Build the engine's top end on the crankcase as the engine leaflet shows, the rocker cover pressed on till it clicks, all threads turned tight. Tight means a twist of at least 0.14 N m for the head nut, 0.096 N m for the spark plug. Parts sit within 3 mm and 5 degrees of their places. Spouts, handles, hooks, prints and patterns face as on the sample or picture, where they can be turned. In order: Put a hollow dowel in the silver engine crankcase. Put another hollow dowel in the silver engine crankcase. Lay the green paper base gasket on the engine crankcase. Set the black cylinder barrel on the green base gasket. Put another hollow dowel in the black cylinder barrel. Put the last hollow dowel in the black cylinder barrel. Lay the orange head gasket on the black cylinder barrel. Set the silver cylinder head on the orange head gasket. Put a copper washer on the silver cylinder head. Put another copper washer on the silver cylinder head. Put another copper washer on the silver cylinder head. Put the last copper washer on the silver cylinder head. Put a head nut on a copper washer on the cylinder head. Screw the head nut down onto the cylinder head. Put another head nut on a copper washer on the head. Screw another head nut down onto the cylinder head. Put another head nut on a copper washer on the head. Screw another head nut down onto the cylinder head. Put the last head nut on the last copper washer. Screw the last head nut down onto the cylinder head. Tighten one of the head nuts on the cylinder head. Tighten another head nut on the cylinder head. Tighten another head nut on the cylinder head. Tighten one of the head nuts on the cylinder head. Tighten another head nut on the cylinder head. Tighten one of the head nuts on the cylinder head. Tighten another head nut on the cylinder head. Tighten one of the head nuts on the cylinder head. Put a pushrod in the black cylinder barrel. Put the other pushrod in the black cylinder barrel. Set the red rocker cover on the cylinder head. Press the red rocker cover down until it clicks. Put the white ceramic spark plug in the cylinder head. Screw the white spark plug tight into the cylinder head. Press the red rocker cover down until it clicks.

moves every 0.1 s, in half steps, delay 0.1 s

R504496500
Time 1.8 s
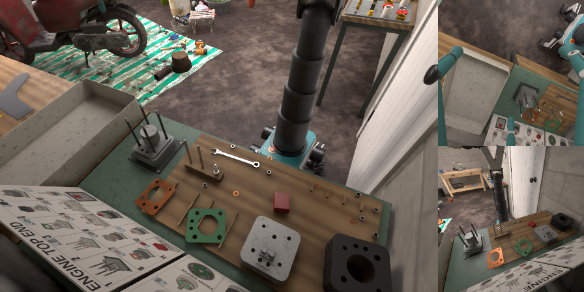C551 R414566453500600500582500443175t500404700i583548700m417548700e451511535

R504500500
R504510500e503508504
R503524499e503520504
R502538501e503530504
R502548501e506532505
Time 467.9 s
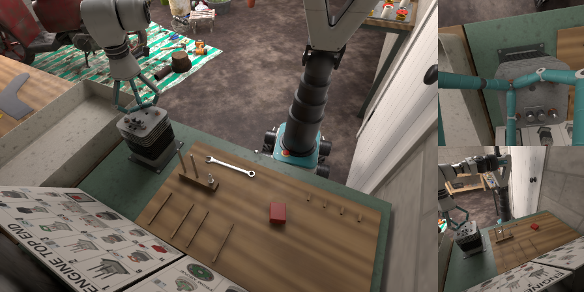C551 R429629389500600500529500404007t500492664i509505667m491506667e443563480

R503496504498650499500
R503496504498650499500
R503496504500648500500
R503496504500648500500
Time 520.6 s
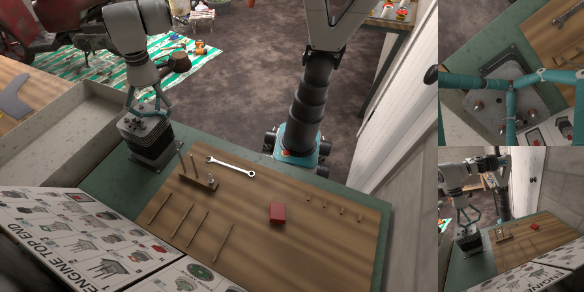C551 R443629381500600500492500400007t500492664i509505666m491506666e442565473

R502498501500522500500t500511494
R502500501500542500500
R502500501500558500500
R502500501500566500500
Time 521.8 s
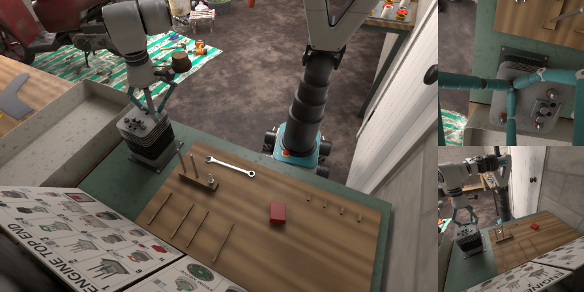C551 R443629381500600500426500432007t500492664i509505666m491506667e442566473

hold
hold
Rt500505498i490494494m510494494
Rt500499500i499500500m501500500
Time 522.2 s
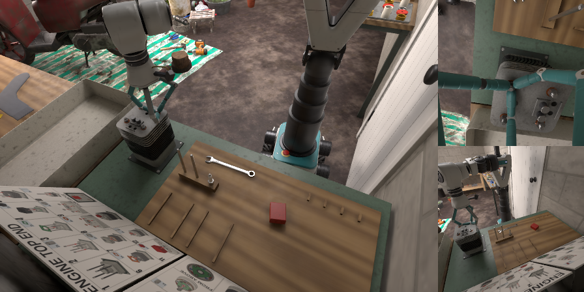C551 R443629381500600500425500434007t500492664i509506667m491506667e442566473

Ri501500500m499500500
Rt500498500i501501500m499501500
Rt500497500i502501500m497501500
Rt500496502i503502500m497501500
Rt500497503
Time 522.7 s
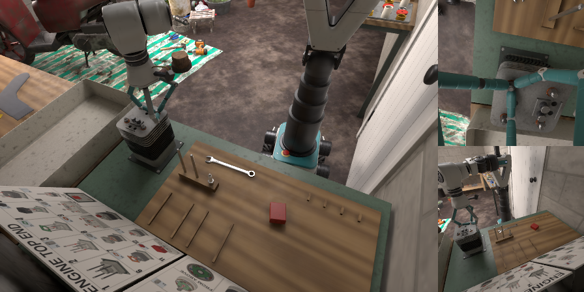C551 R443629381500600500425500434011t500490663i511506667m490507667e442566473

hold
Rt500499502i501500501m499501501
Rt500499501
hold
Rt500499501
Rt500502501i497499500m502498500
Rt500504501i495498500m504497500
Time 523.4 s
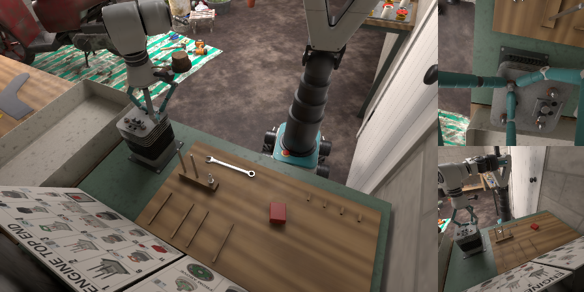C551 R443630381500600500425500434018t500486667i514508668m487508668e442566473

R504498500i496497500m504497500
Rt500501500i500499500m501500500
Rt500506496i492495495m508496495
Rt500503500i497499500m503499500
Rt500504498i495497497m505497497
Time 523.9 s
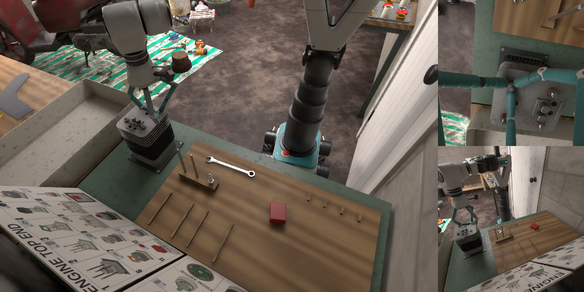C551 R443629381500600500425500434010t500489667i510506667m490506667e442566473

Rt500508495i489494493m512493493
Rt500513490i482490487m518489487
Rm519489487
R504500502500504500500t500513491
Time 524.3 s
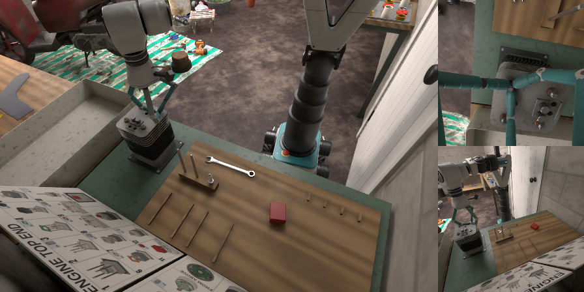C551 R443629381500600500425500434007t500492665i509505667m491505667e442566473

R504500502500522500500
R504500502500542500500t500513492
R502500501500558500500
R502500501500566500500
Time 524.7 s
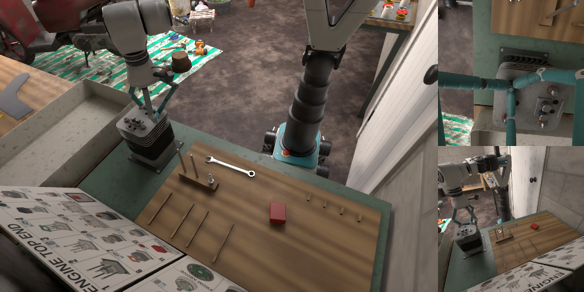C551 R443629381500600500419500441007t500492664i509505666m491506667e442566473

R502500501500568500500
R504500502500570500500
R504500502502570501500
R502500501502568501500
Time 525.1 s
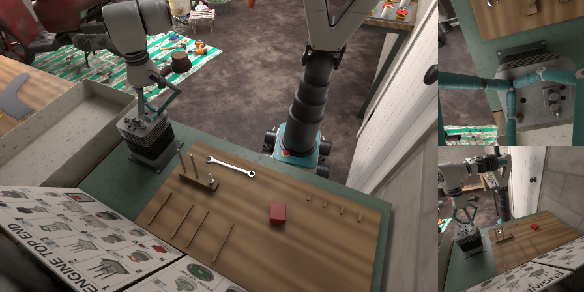C551 R443629381500600500404500473007t500492664i510505667m491506667e442566473

R502500501500550500500
hold
Ri479491487m517486487
hold
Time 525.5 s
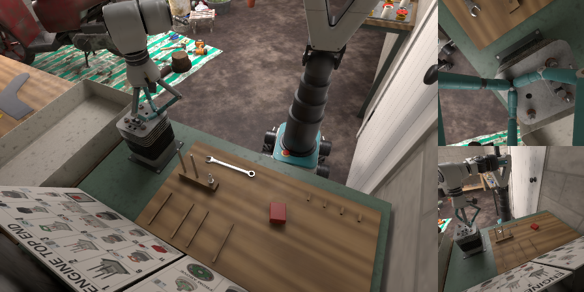C551 R443629381500600500400500502008t500492664i511504667m492508667e442566473

hold
hold
R502500501500520500500
R502500501500540500500i478491486m517485486
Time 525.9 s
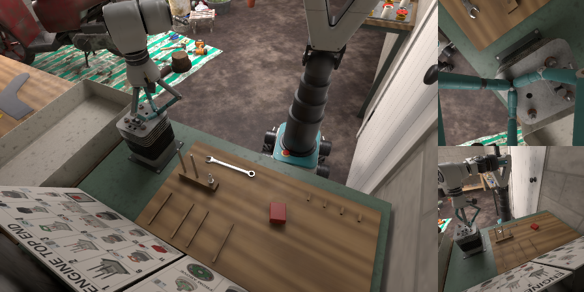C551 R443629381500600500400500504008t500492664i511505667m492508667e442566473

R502500501500556500500
R502502501502558501500
R502502501502544501500i477493486m516483486
hold
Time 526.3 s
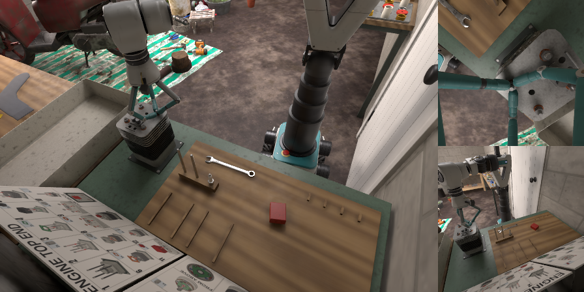C551 R443629381500600500404500527009t500492664i512504667m492509667e442566473

R502502501500512500500i479491486m518485486
hold
hold
hold
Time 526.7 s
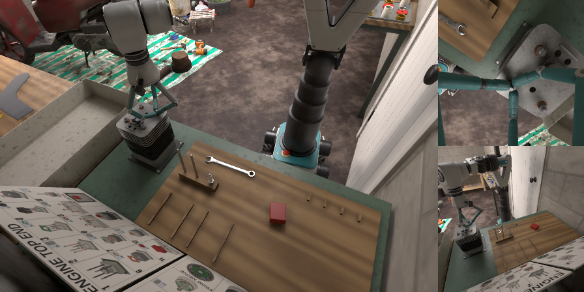C551 R443629381500600500407500538009t500492664i511503667m492509667e442566473

R503504504500516500500t500518489i474489482m523482482
R503504504500528500500t500519488i473489481m524481481e500492504
R501504503500528500500t500519487m524480480
Ri472490481m523479481
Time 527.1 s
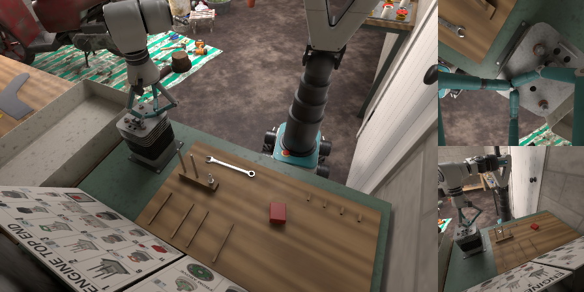C551 R443629381500600500410500544009t500492663i511501666m493511666e442566473

hold
hold
hold
Rt500514492i479493488m518484487
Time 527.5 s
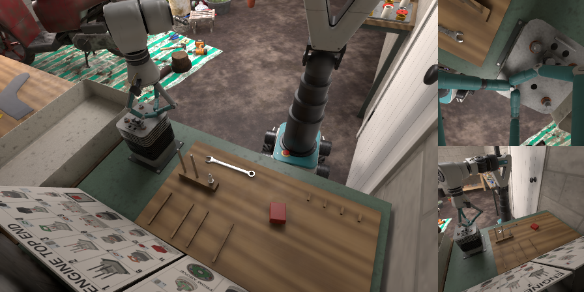C551 R443629381499600500414500551009t500492663i512497665m494511666e442565473

Rt500505498i492498497m507494497
Rt500499500i500500501m500500501
Ri501501500m498500500
Rt500498500i502502500m497500500
Rt500497501i503502500m496501500
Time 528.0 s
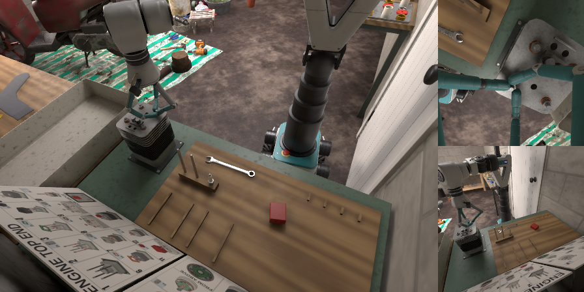C551 R443629381500600500414500551010t500492663i511496666m495512666e442565473

Rt500497501i502502500
Rt500497502i502505501m497499500
Rt500497503i501507502m497497501
Rt500497503i501507502m497496501
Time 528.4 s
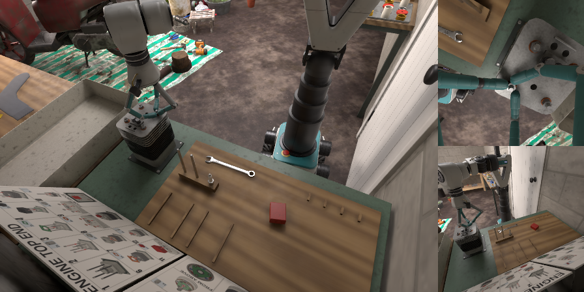C551 R443629381499600500414500551014t500488663i513499665m491512667e442565473

Ri500505502m497497501
R502500501501500498500t500499501i500503501
Rt500499501
hold
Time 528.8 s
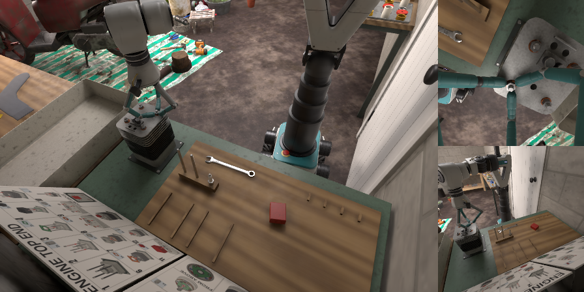C551 R443630381499600500414500551017t500486666i513507667m487508667e442565473

hold
R503478499
R503460499500498500500
R496446498500486500500i500501500
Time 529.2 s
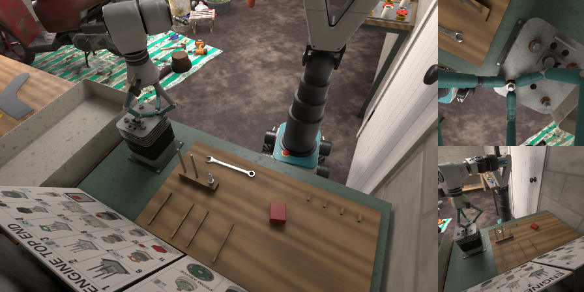C551 R443628381500600500414500551017t500485667i513507667m487508667e442565473

R489446499500472500500
R482456495500458500500
R479470493500452500500
R476482494502450501500
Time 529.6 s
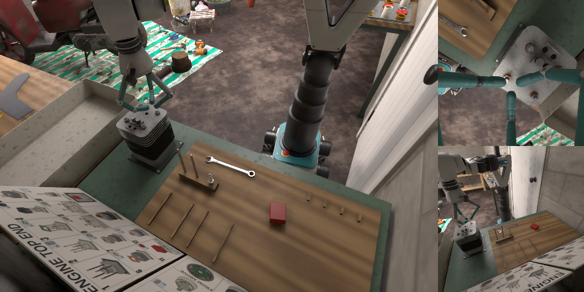C551 R441621381500600500407500536018t500485667i513508667m487508667e442564472

R476490494502450501500
R476494494500450500500
R479496493500450500500
R479496493499450502500
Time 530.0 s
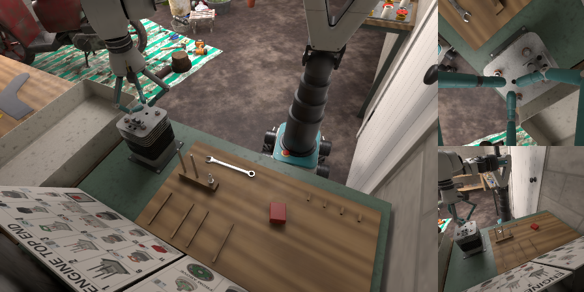C551 R436619379500600500400500509018t500485667i513508667m487508667e441565470

R479496493499448502500
R478498495499448502500
R476498494500450500500
R476498494500450500500
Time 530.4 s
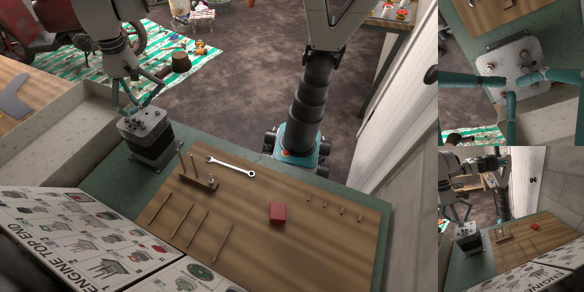C551 R432619378500600500402500480018t500485667i513508667m487508667e441565468

R477496492500450500500
R479496493499448502500
R479496493499448502500
R478498495500450500500
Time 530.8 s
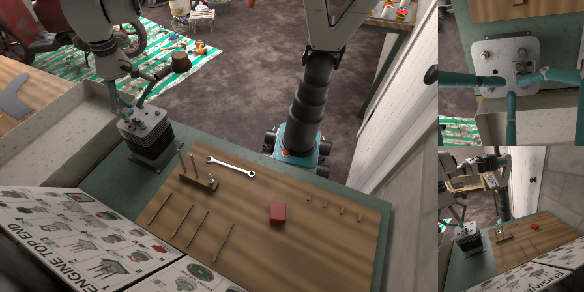C551 R428619377500600500412500453018t500485667i513508667m487508667e441566466

R476500494500450500500
R476502494500450500500
R476506494499450502500
R479518493499450502500
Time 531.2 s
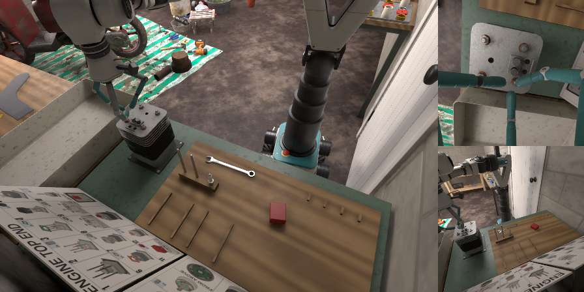C551 R424620376501600500428500430018t500485667i513508667m487508667e441567465

R480534494499454502500e500502496
R488546496500466500500
R494550499
R499536502
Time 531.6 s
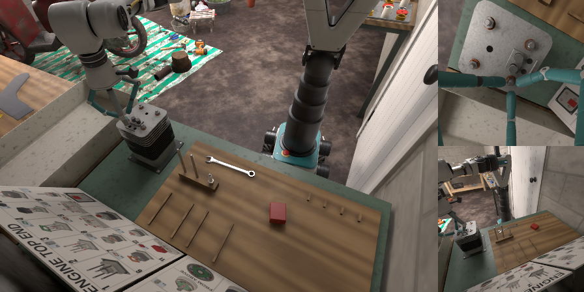C551 R420626375500600500447500415018t500485667i513508667m487508667e441567464

hold
hold
R504500502
hold
hold
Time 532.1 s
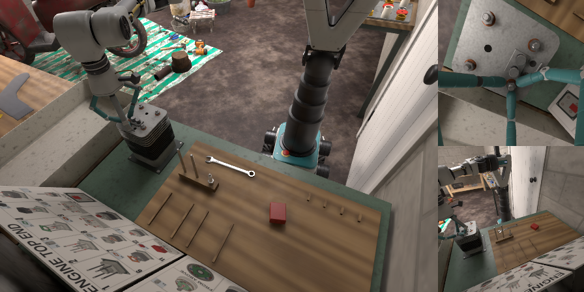C551 R420630375500600500448500414018t500485667i513508667m487508667e442568464

Rt500504500i496497500m504497500
hold
Rt500504501i496497500m504497500
Rt500500501i499499500m501500500
Rt500506496i492495495m508496495
Rt500502500i498499500m502499500
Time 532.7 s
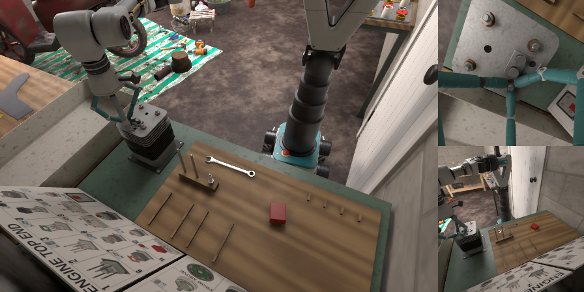C551 R420629375500600500448500414011t500488668i511506668m490506668e442568464

Rt500504498i495497497m505497497
Rt500508496i488494493m512493493
Rt500515490i481489487m519489487
Rm519489487
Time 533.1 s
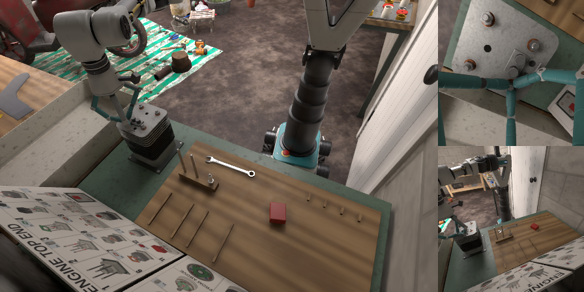C551 R420629375500600500448500415007t500491666i509505667m492505667e442568464

R504500502500510500500
R504500502500528500500
R504500502500544500500
R504500502500554500500
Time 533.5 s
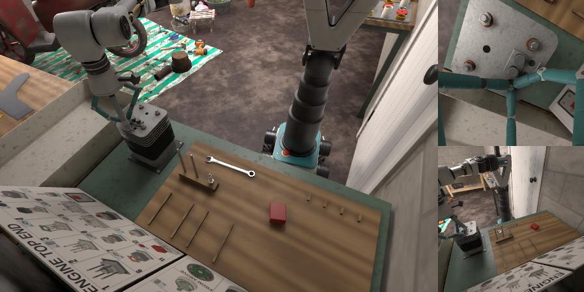C551 R420629375500600500444500417007t500492665i510505666m492505666e442568464

R502500501502558501500
R502500501500560500500
R502500501500560500500t500513493i480488487
R502500501500560500500
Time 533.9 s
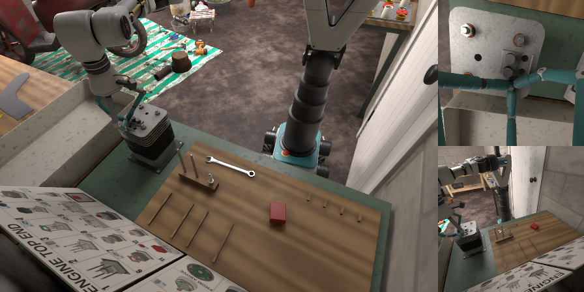C551 R420629375500600500422500438007t500492664i510506667m492506667e442569464

R502500501500550500500
R502500501500534500500
hold
Rt500512494i479489486m519487486
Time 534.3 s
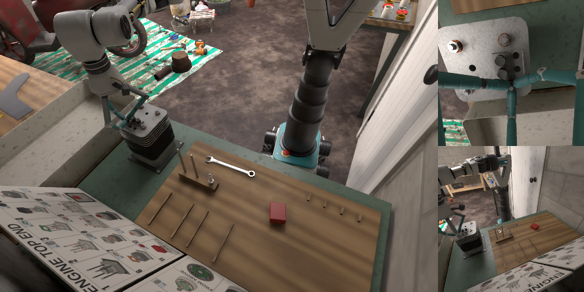C551 R420629375500600500408500462007t500492664i510506667m492506667e442569464

hold
hold
Rt500509496i484491490m515490490
Rt500503499i494497497m505496497
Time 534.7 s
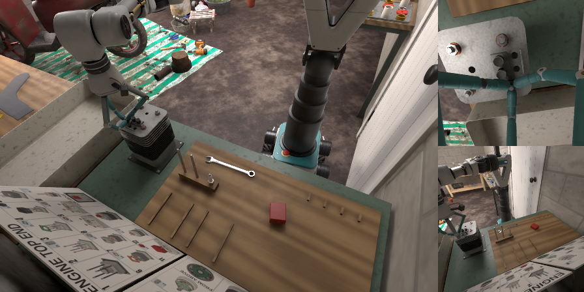C551 R420629375500600500407500464007t500492664i510506667m492506667e442569464

Rt500499500i500500501m500500501
R502502501t500498500i501501500m499501500
Rt500498500i502501500m498501500
Rt500496502i503502500m496502500
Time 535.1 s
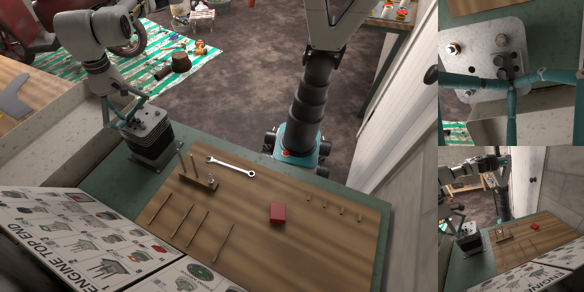C551 R420629375500600500407500464009t500491664i510506668m491506668e442569464

Rt500496502m496501500
Rt500497502
Rt500498502
hold
